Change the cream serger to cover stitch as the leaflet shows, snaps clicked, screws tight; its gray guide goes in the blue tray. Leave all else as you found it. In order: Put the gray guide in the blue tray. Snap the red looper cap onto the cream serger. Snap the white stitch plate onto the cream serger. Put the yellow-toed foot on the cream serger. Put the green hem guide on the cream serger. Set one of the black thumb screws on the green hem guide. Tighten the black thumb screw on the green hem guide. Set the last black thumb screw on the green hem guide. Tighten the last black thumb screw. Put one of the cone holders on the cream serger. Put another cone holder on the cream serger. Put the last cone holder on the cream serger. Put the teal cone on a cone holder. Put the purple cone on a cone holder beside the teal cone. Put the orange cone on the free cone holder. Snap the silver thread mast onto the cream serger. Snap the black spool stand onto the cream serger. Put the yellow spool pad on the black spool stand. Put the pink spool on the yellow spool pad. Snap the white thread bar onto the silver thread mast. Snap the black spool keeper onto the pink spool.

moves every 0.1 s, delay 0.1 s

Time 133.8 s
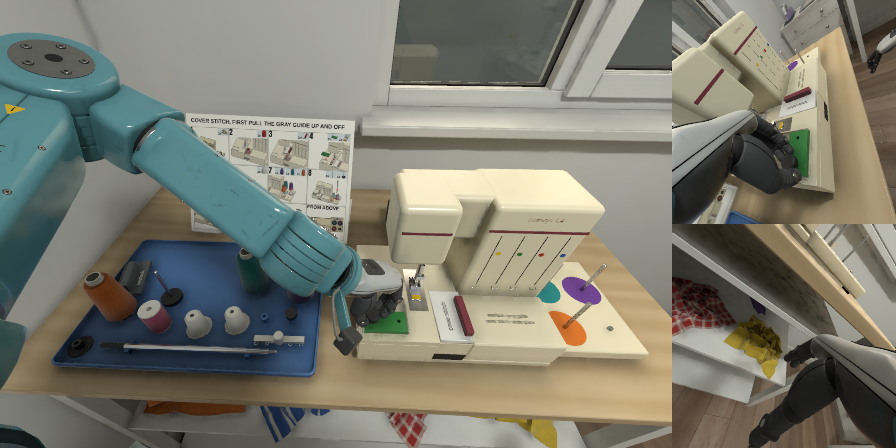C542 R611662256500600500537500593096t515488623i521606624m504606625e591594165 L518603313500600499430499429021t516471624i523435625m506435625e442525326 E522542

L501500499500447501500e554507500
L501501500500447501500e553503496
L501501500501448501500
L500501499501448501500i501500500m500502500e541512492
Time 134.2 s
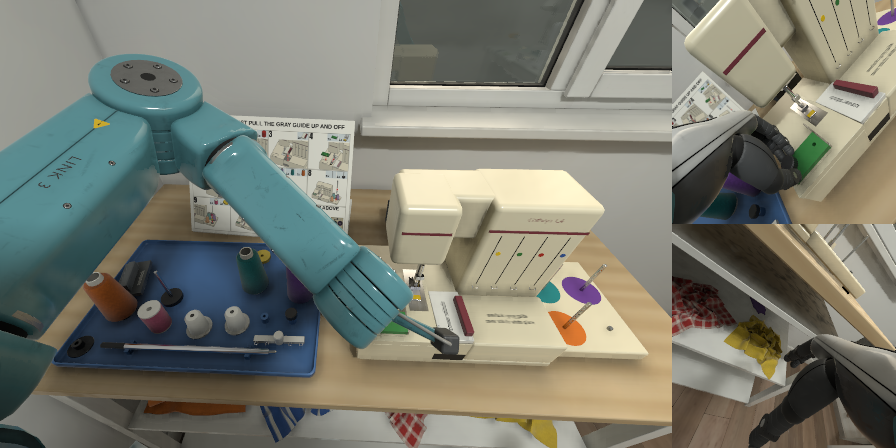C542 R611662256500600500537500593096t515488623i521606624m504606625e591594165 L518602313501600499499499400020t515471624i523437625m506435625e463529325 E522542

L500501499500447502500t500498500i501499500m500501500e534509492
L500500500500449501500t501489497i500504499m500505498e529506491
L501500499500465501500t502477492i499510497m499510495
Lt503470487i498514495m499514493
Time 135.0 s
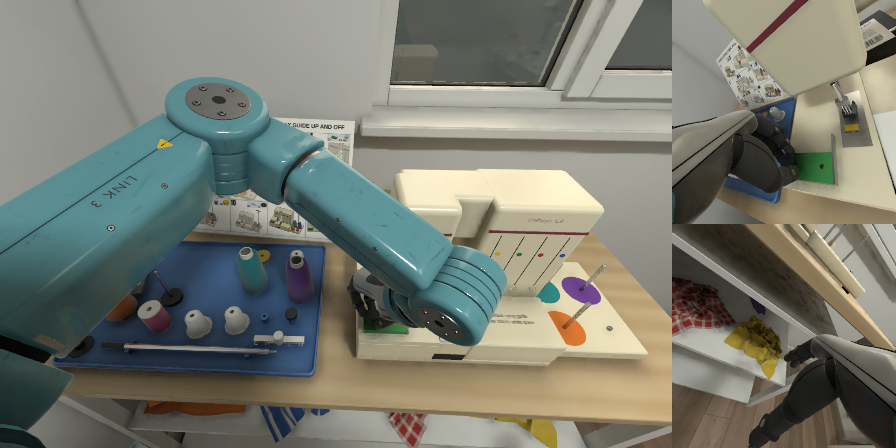C542 R611662257500600500537500593096t515488623i521606624m504606625e591594165 L518603313500600500551500414014t515466623i524438625m506437624e472531323 E522542

L499500501500553500500
L500500501500553500500e455486506
L500500501500553500500t502479492m500509496
L500500501500553500500e449491500
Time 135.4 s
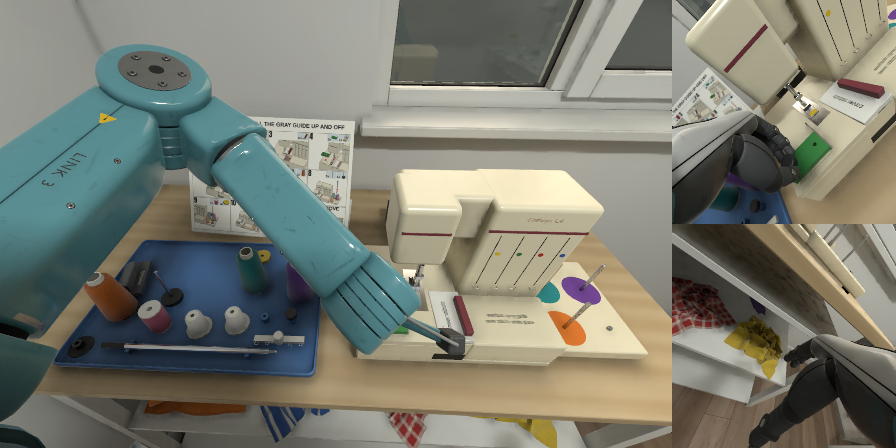C542 R611662256500600500537500593096t515488623i521606624m504606625e591594165 L518603313500600500467500406014t516467624i523439625m506438624e451524326 E522542

L500500501500553500500t501480493i499509497m500508497e452488496
L500500501499552499500
L500500501499550499500t501481493i499508497e475481491
L500501500499547499500t501482494
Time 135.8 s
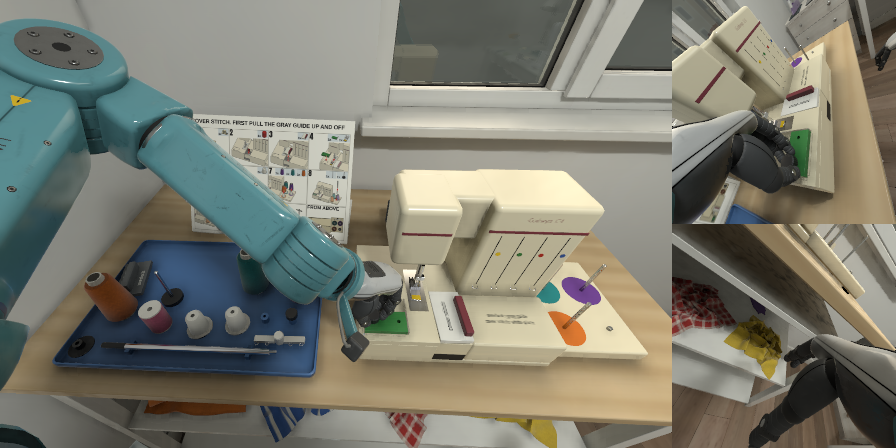C542 R611662257500600500537500593096t515488623i521606624m504606625e591594165 L518603313499600500415499447014t516467624i524439625m507438625e437520325 E522542

L501500500500536499500t500490497i499504499m500504498
L501499501500518499500t500499500i500501500m500501500
L501500500500499500500t500501500i500499500m500499500e497507502
L501501499499480501500t500501500i500498500m500498500
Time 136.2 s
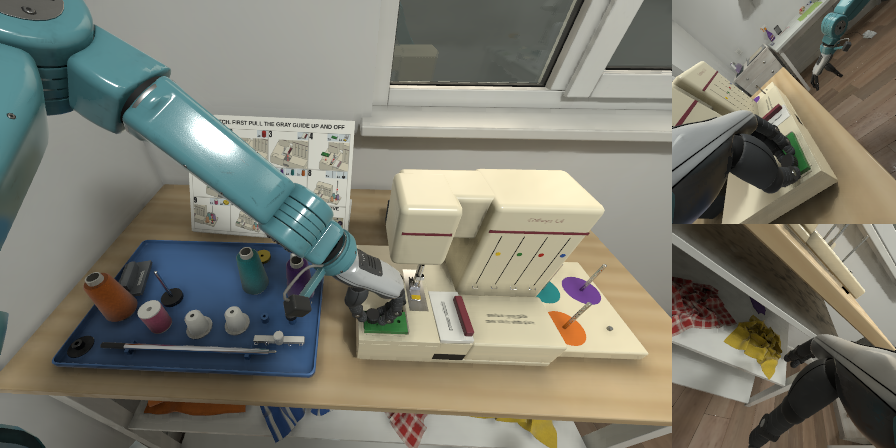C542 R611662257500600500537500593096t515488623i521606624m504606625e591594165 L518603313500600500400500495017t516469624i524438625m507438625e437510321 E522542

L500501500499468501500t500500499m500497500
L500500501500460500500i500498500
L500499501501453500500e518523508
L501499500501448500500
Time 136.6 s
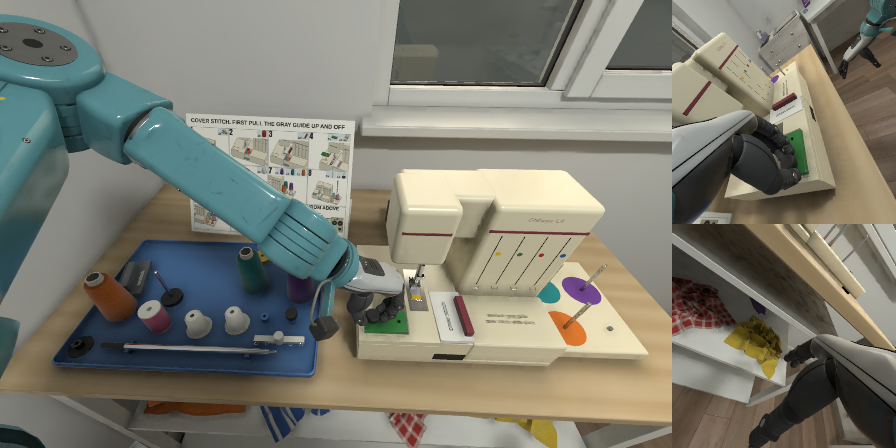C542 R611662256500600500537500593096t515488623i521606624m504606625e591594165 L518603313499600499410499457020t516470624i524436625m507435625e434521324 E522542

L501499500501447500500i500501500m500501500e548511505
L501500500501447500500i500501500e553509501
L501500500501447500500e555504496
L501500499501447501500
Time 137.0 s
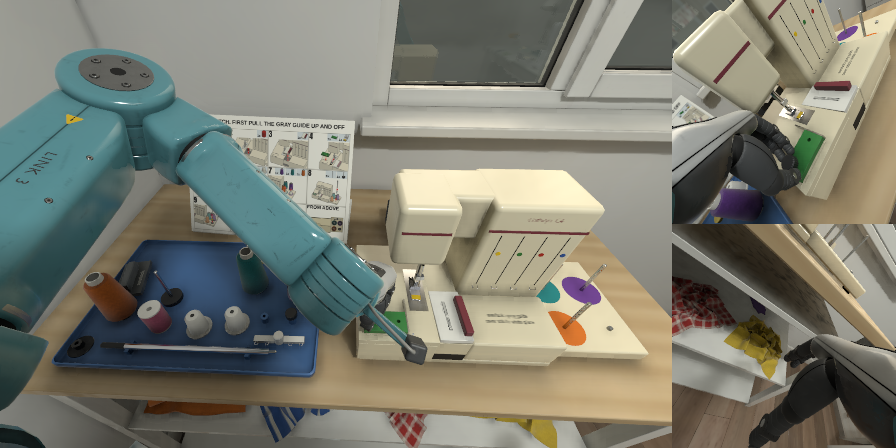C542 R611662256500600500537500593096t515488623i521606624m504606625e591594165 L518603313500600499465499406020t515471623i524436625m507435625e451527326 E522542

L501500500501447501500e543512493
L500500500500447501500t500498501i500503501m500504501e537512491
L500500500500447501500t500503501e530504491
L501500499500459501500t500502501i500499501m499500500
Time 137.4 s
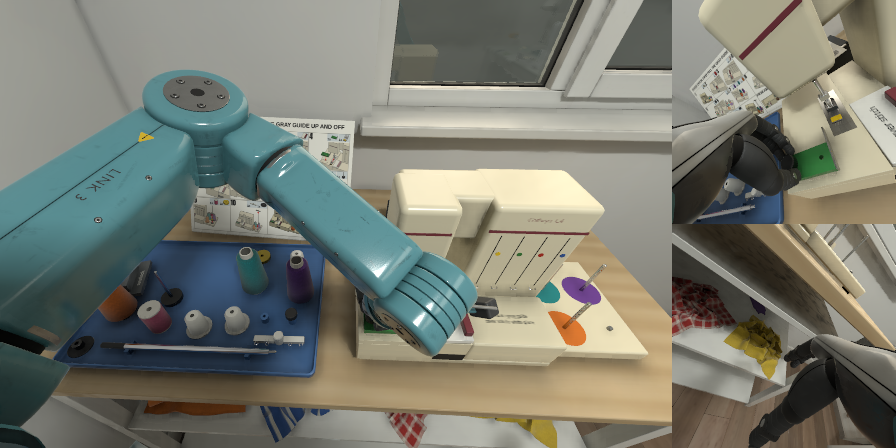C542 R611662256500600500537500593096t515488623i521606624m504606625e591594165 L518603313500600499541499409019t516471624i524437625m507436625e469531324 E522542

L501501499500480501500t501490497i499503498m499504497
L500501499500506500500t502478493i498508496m499510494
L499500499500532500500t502475490i498511495m500513494
L499499500500548500500t502476491i498512496
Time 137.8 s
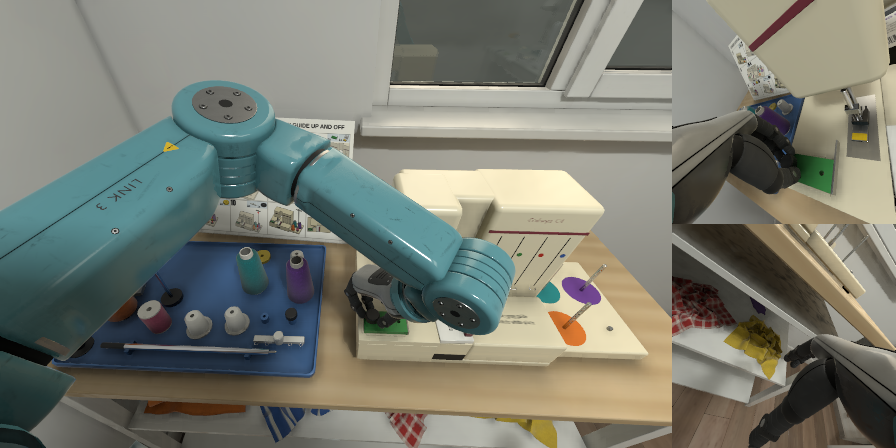C542 R611662256500600500537500593096t515488623i521606624m504606625e591594165 L519603313500600499567499426015t516468623i524438625m506437625e474532322 E522542

L499499500500552500500t501478491i498511496
L499499500500553499500t501475490i498512496m499514494e463484507
L499499500500553499500t501475490i498511496m499513494
L499499501500553500500t501477490e452488504
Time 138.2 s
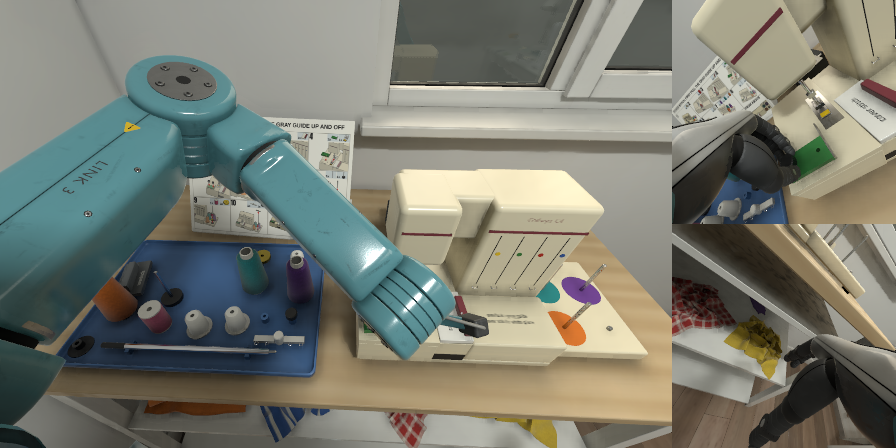C542 R611662257500600500537500593096t515488623i521606624m504606625e591594165 L518603313500600499492499400014t517467623i524439624m506437625e458525325 E522542

L499499501500553500500t500478491i498510497m499512495e448489501
L499499501500553499500t500479492i498509497m499511496
L499499501500554499500t500480492e454487495
L500499501500552499500t499481493m500510496
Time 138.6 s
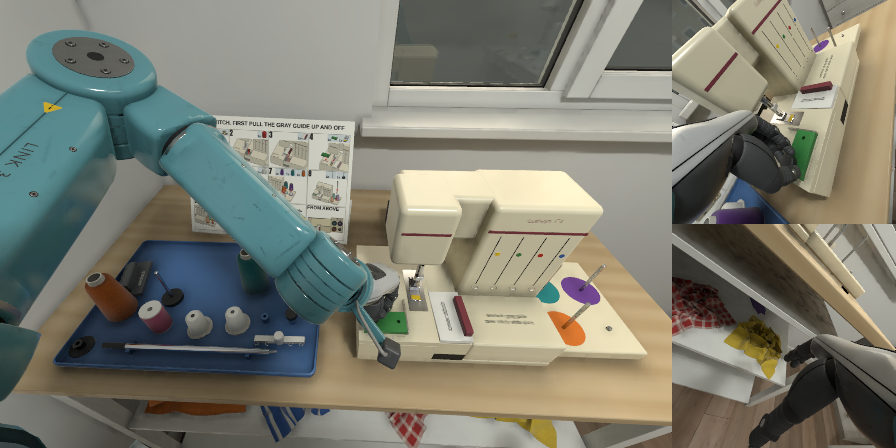C542 R611663257500600500537500593096t515488623i521606624m504606625e591594166 L518604313499600499431499427014t517467623i524439625m506438625e443523326 E522542

L500500501500548500500i499508497e490471490
L500499501500541499500t499482493
L501499502500524499500m500509496
L501499502500508499500
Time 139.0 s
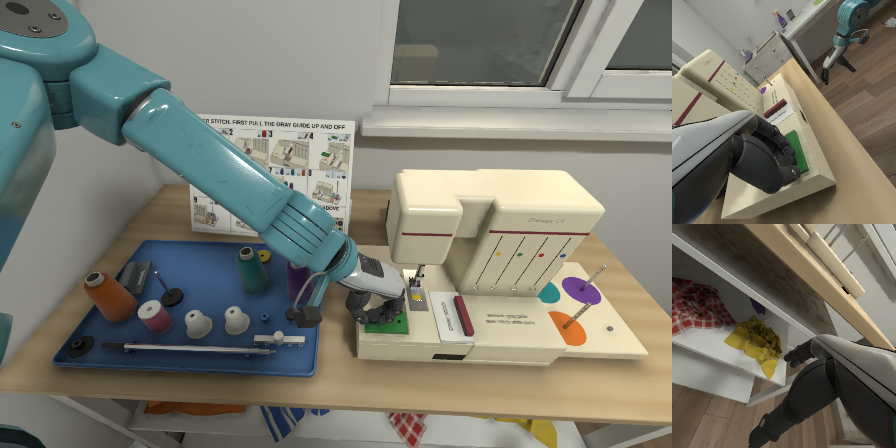C542 R611662257500600500537500593096t515488623i521606624m504606625e591594165 L518603313499600500400499492014t517467623i524439624m506438625e439509321 E522542

hold
hold
L501499501500500500500t499486495i499506498m500507497
L501499501500498500500t500496499i500502500m500502499e495506502
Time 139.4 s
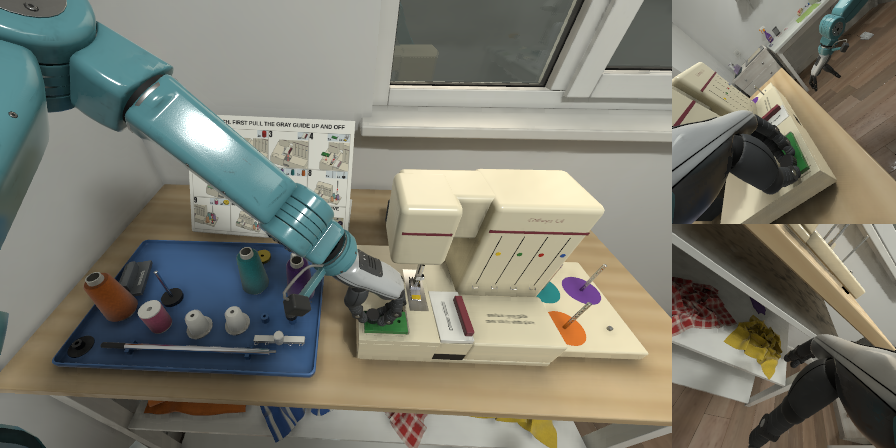C542 R611662257500600500537500593096t515488623i521606624m504606625e591594165 L518603313500600499400500495014t516468623i524439624m506438625e439508320 E522542

L501499500500486500500t500501500i500499500m500499500
L500500501500472500500t500501500i500498500m500498500
L500500501500463500500
L501499501501456500500e513523508
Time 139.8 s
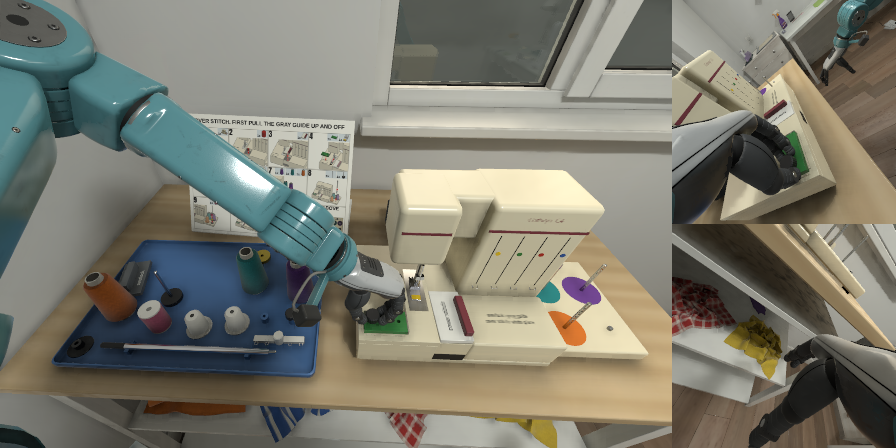C542 R611662256500600500537500593096t515488623i521606624m504606625e591594165 L518603313499600499405499469018t516470623i524437625m506436625e434521324 E522542

L501499500501450500500
L501499500501448500500e544511506
L501501500500448500500
L501501500500447500500e554506498
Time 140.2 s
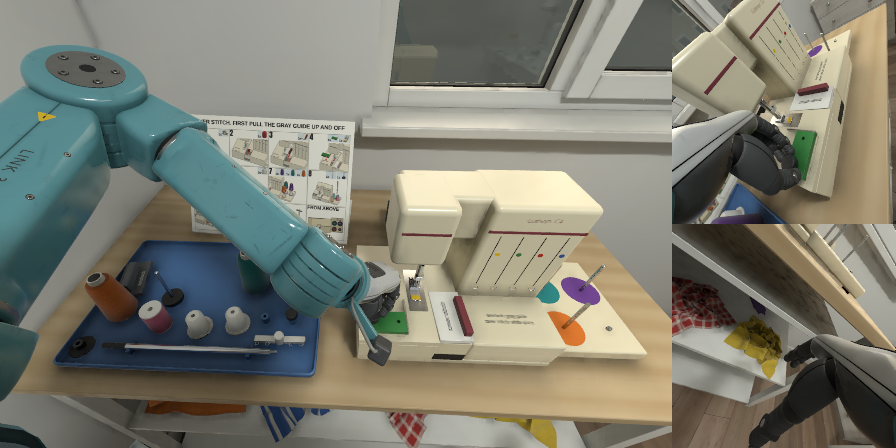C542 R611662257500600500537500593096t515488623i521606624m504606625e591594165 L518603313500600499449499414019t516470624i524437624m506436625e449527327 E522542

L500500499501447501500e552503495
L500500499501448502500t501498499
L501501500500448501500t499502501i500500501m501502501e539514492
L501501500500447501500i500497501m501504501e533506491
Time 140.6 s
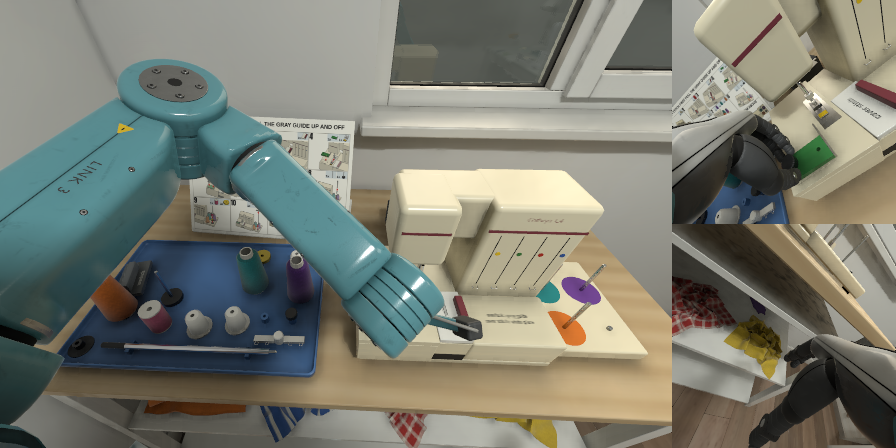C542 R611662257500600500537500593096t515488623i521606624m504606625e591594165 L518603313501600499524499403019t516470623i524437624m506435625e468531324 E522542

L500500500500452501500t499496500i499501500m500502499
L500500499500471501500t501482495i499508498m499507496
L500500499500495500500t503471489i498514495m499513493
L500500500500523500500t503473489i498513495m499513494
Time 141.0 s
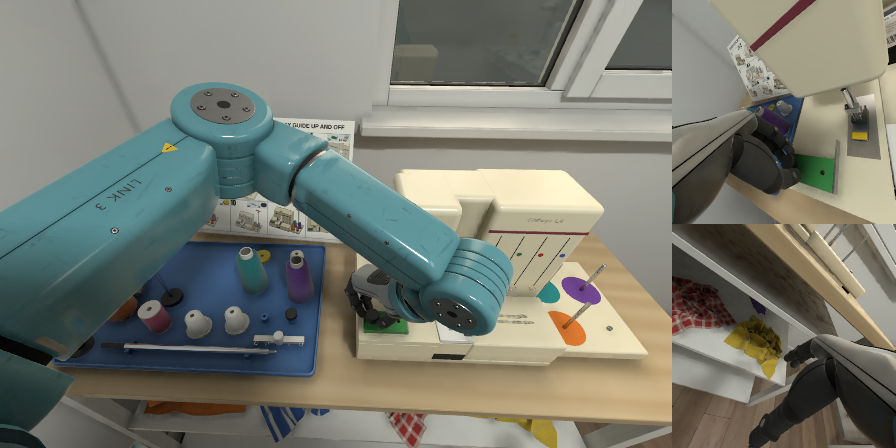C542 R611662256500600500537500593096t515488623i521606624m504606625e591594165 L518603313500600499571500430016t515468624i524437625m506437625e474533322 E522542

L500500500500543500500t502480493i498511496m500511496
L499499500500551500500t501481493i498510497m500510496e474482506
L499499500500552499500t502479492i498511497m500511496
L500500501500552499500t502477491i498512496e459484507
